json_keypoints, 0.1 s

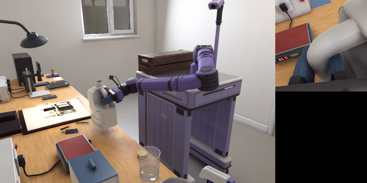R 204 -831 211, -13 -94 -33, -99 16 -5, 24. Camera 1232 -1251 634, -80 50 -32, 54 84 -2
{"arm": {"points": [219.9, -719.0, 250.7, 225.8, -834.7, 212.4, 182.2, -827.8, 210.3]}}

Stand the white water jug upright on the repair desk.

{"arm": {"points": [215.3, -725.6, 236.5, 205.2, -838.9, 196.8, 185.5, -835.3, 196.8]}}
